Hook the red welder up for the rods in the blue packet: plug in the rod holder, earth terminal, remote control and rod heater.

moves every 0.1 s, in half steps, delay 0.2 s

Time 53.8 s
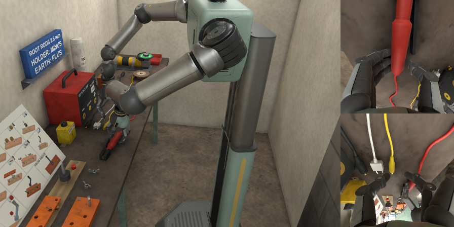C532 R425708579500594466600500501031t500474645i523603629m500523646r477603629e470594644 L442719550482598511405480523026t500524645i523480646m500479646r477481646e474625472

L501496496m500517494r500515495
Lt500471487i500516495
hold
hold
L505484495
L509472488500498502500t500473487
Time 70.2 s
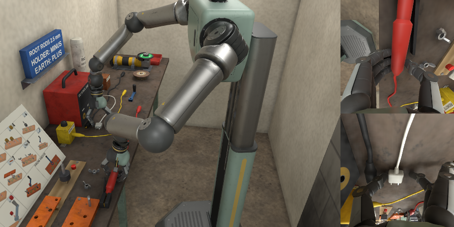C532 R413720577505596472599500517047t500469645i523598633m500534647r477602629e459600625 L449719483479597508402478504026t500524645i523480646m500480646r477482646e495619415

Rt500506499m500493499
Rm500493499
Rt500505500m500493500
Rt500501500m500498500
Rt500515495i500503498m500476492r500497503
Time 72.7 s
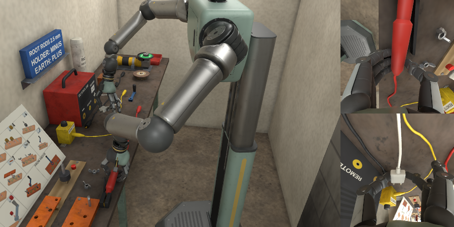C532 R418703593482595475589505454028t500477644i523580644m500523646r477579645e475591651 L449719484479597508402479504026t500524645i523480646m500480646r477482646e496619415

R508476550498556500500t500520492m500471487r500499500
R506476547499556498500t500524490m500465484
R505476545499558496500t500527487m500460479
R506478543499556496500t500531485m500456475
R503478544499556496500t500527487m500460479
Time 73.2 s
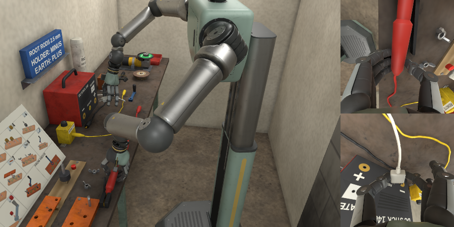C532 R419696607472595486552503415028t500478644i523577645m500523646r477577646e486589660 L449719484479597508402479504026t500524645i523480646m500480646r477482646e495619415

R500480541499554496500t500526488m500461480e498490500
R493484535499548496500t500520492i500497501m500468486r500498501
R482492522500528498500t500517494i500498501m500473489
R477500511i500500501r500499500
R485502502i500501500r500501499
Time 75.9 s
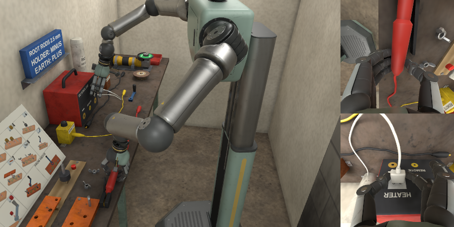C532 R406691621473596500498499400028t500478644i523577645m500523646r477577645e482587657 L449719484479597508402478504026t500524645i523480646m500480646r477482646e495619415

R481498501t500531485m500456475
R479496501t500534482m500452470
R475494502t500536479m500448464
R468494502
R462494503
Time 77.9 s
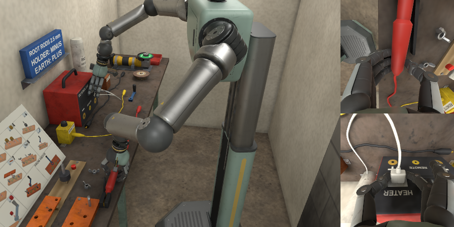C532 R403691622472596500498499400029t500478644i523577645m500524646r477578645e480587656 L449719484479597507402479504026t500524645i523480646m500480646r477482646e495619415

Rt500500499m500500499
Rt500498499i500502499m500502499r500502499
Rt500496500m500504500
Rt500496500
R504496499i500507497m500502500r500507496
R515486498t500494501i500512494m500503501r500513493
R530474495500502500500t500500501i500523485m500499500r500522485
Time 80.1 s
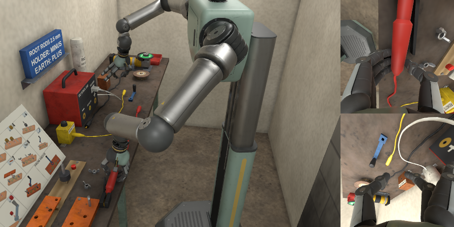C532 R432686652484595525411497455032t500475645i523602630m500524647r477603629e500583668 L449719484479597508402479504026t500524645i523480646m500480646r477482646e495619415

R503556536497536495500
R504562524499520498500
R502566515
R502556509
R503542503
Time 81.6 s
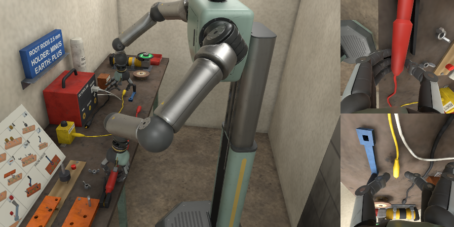C532 R432715666496595530400498494032t500475645i523602630m500524647r477603629e489595660 L449719484479597507402479504026t500524645i523480646m500480646r477482646e495619415

R502518500
R502506499
hold
Rt500502501i500501499m500496500
Rt500505501m500492500
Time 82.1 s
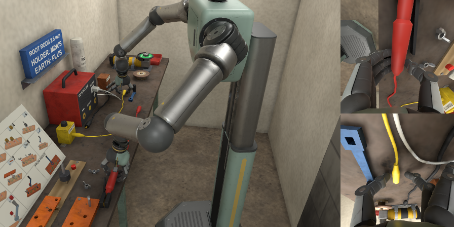C532 R432720667494594534400495495032t500475644i523602630m500524647r477603629e487599658 L449719483479597508402478504026t500524645i523480646m500480646r477482646e495619415

Rt500508501m500490500
Rt500511501
Rt500511500m500494500
Rt500506500m500495500
Rt500502499m500497499
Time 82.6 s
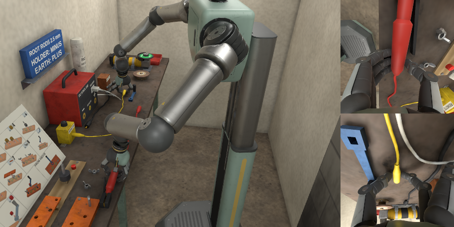C532 R432720667494594534400496495017t500481645i523601630m500515647r477603629e487599658 L449719483479597508402478504026t500524645i523480646m500480646r477482646e495619415

Rt500515493i500499500m500477488r500498501
Rt500527485i500497503m500461474r500495504
Rt500533480i500494505m500456466r500494505
Rt500535478i500493505m500453462r500494505
Rt500536477i500492506m500452460r500494505
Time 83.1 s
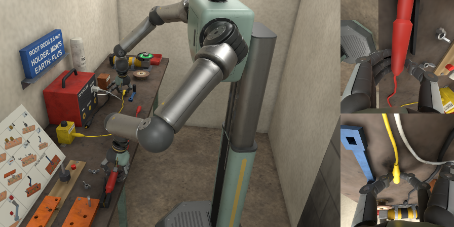C532 R432720667494594534400496495010t500484644i523599633m500512646r477599632e487600658 L449719484479597508402479504026t500524645i523480646m500480646r477482646e495619415

Rr500493505
Rr500493505
Ri500494505r500493504
R502502499500500500500r500494503
hold
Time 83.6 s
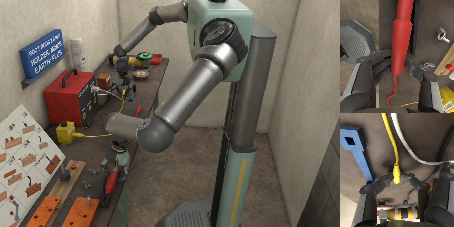C532 R432720667493594534400495495010t500484644i523596635m500512645r477590639e487599658 L449719483479597508402478504026t500524645i523480646m500480646r477482646e495619415

Ri500493505r500494503
Rr500494503
R504496499
R504484499r500496502
R506458500500496498500e505474512
R509422498502490499500e517458523
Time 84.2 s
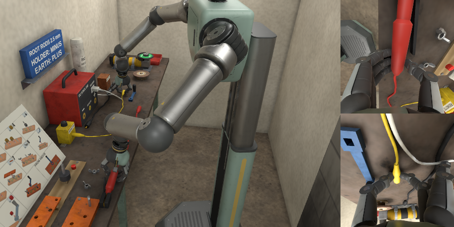C532 R431720667492594534400493495010t500485644i523593637m500512645r477580644e488599658 L449719483479597508402479504026t500524645i523480646m500480646r477482646e495619415

R518404488504478499500t500531482m500456468r500498501e537448534
R531406469502466499500t500526486i500499500m500462475r500496501
R544418449500458498500i500501500m500462476r500497501
R552432435498454500500t500529484m500458471r500499500
R551444422496452501500t500533481i500504498m500455465r500502499
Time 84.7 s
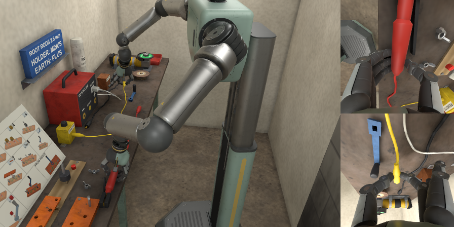C532 R435702664488593534402495479010t500484644i523586642m500512645r477576646e497588666 L449719484479597507402479504026t500524645i523480646m500480646r477482646e495619415

R541454412495452503500t500535477i500501499m500451459
R523468403493454502500
R502482397493456502500t500535478i500501499r500501500
R481498398493460502500
R464510398495462505500
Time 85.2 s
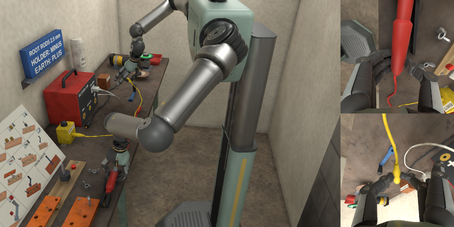C532 R445688642473594522421492439009t500485644i523584643m500512645r477576645e511582672 L449719484479597508402478504026t500524645i523480646m500480646r477482646e495619415

R457518402497464503500e431520472
R454520406500460502500e426516468
R450528413501456502500
R447546426504450501500
R440560443506446500500
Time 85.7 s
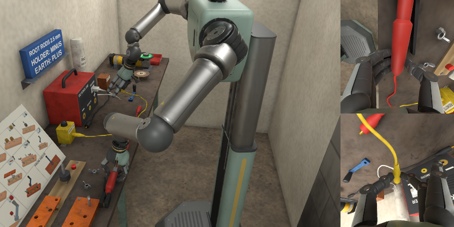C532 R436691616465593508449488415009t500485644i523584643m500512645r477577645e496587666 L449719484479597507402479504026t500524645i523480646m500480646r477482646e495619415

R437568463509446498500
R440562478509458498500
R446546492504478499500
R456528501
R468518504e479508478
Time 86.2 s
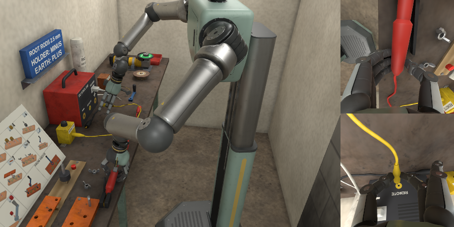C532 R419706602466594498491495401009t500485644i523584643m500512645r477577645e481595654 L449719484479597508402479504026t500524645i523480646m500480646r477482646e495619415

R479508503e484504483
Re492502492
R500498500
hold
hold
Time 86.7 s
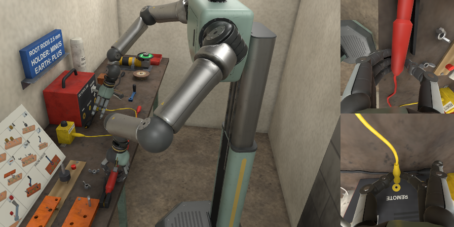C532 R411712602466594497494495400009t500485644i523584643m500512645r477577645e476597649 L449719484479597508402479504026t500524645i523480646m500480646r477482646e495619415

R496496501500502502500 Li500512496
R489494503500504502500
R486496505
R485496502
R483498502
R483498502
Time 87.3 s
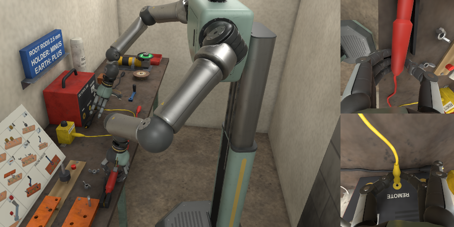C532 R408711603465594498493495400009t500485644i523584643m500512645r477577645e476598649 L449719484479597508402479504026t500524645i523480646m500480646r477482646e495619415

R489498503
R494496500
R492496500
R489498501
R485498502
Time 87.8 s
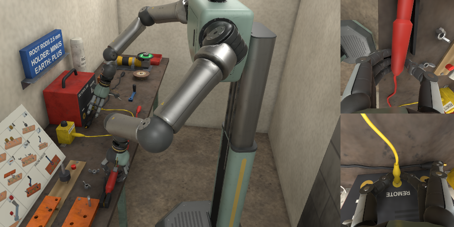C532 R405711603465594497493495400009t500485644i523584643m500512645r477577645e474598647 L449719484479597508402478504026t500524645i523480646m500480646r477482646e495619415

R483496502
R479496503
R478496505
R472494505
R466494504
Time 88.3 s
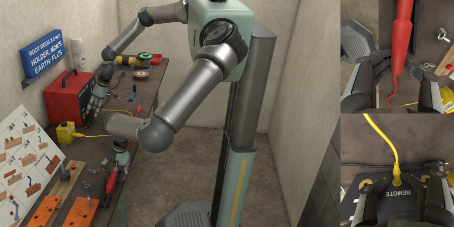C532 R403712603466594497493495400009t500485644i523584643m500512645r477577645e473598646 L449719483479597508402478504026t500524645i523480646m500480646r477482646e495619415

R460494504
R461498507
R461496507
R467496506
R487496503e500494502
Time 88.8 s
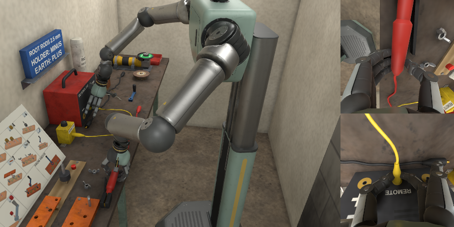C532 R401711604467594497493495400009t500485643i523584643m500512645r477577645e472599644 L449719483479597508403478504026t500524645i523480646m500480646r477482646e495619415

R506496500
R509498498
hold
R507496498
hold
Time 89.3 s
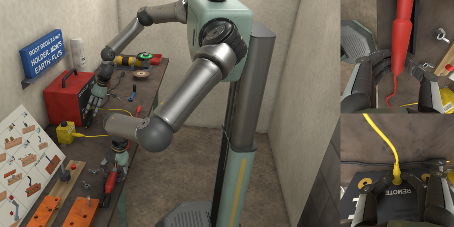C532 R402711604465594498493495400009t500485643i523584643m500512645r477577645e472598646 L448719484479597507402479504026t500524645i523480646m500480646r477482646e495619415

hold
R502498499t500527485i500504498m500460473
Rt500510496i500501499m500484493
R502498499t500499500i500499500m500499500
Ri500499501m500501500
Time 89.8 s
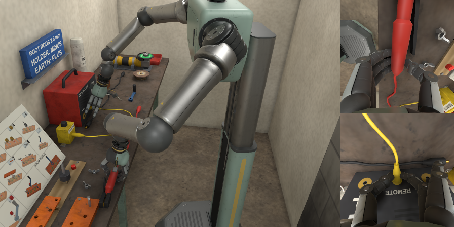C532 R402711604465594497493495400010t500485644i523585642m500512646r477577645e473598646 L449719484479597507402479504026t500524645i523480646m500480646r477482646e495619415

hold
R502500500t500500499
Rt500497500i500502499m500503500r500505498
Rt500495500i500503498m500505500
Rt500495500m500506500
R504498499t500498500i500505496m500503500r500507496
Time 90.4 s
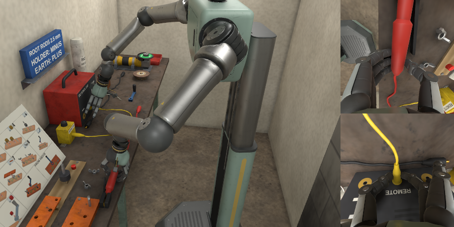C532 R402711604465594497493494400016t500482644i523585643m500515646r477578645e473598646 L449719484479597508402479504026t500524645i523480646m500480646r477482646e495619415

R519494497t500496501i500510493m500505500r500512493
R536490495i500509494r500516489
R553486493i500513490
R568484491t500498500i500508493m500502500r500509493
R581480492493508502500t500496500i500505496m500504500r500506495
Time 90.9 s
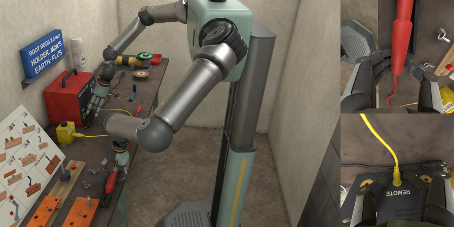C532 R406711603465594498493495400028t500476644i523591639m500522646r477592638e475597648 L449719484479597508402479504026t500524645i523480646m500480646r477482646e495619415

R588474494489518503500i500504497e547484543
R594466497485528500500r500502498
R596462498481534495500i500504496
R594464497481540487500i500504496
R590466496485544480500
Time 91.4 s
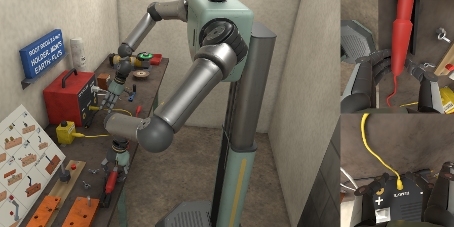C532 R427704602463593495481487403036t500472645i523598633m500526646r477602630e486594659 L449719484479597508402479504026t500524645i523480646m500480646r477482646e495619415

R585466497489546477500
R579468498492546473500
R579468498499546473500
R577470497504548476500e476492490
R577470497509550482500e465492483
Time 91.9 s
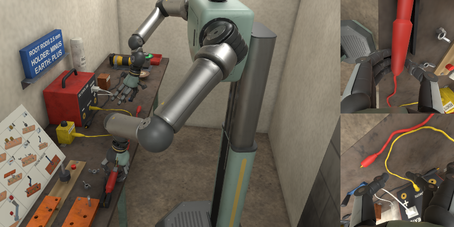C532 R451695601478597495441482421037t500472645i523602629m500527646r477602629e495590665 L449719484479597508402479504026t500524645i523480646m500480646r477482646e495619415

R572474500514552487500e458500477
R547484508515550491500e459504475
R518498517514552493500e456496472
R482514528516552500500e447488466
R456528534519548507500e446494461
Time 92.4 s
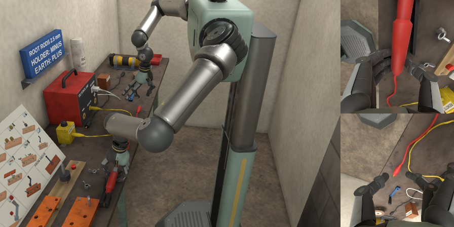C532 R469689602493599508410497456037t500472645i523602629m500527646r477602629e489589662 L449719484479597508402479504026t500524645i523480646m500480646r477482646e495619415

R454540534518538509500e457510466
R463552530514528508500e471526470
R480562522507516504500e485530480 L504498501500500500500
R495564513
R500554508
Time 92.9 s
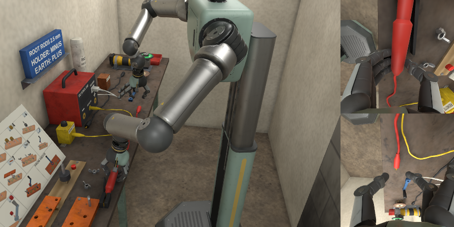C532 R461698611496597525400497494037t500472645i523602629m500527646r477602629e478590653 L449719483479597508402479504026t500524645i523480646m500480646r477482646e495619415

R501540504500498502500
R501522502
hold
R502498499
hold
